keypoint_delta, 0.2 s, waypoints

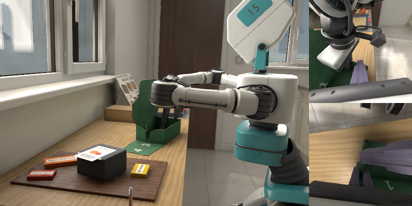R 59 361 1394, -15 99 6, -41 0 -91, 9. L 122 286 1359, -2 64 77, 100 -3 5, 0. Base. Camera 1163, 1 16 99, 100 -3 0

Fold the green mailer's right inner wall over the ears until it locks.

R499516503502501494505501503 L497517500500500500500500500 B500500500
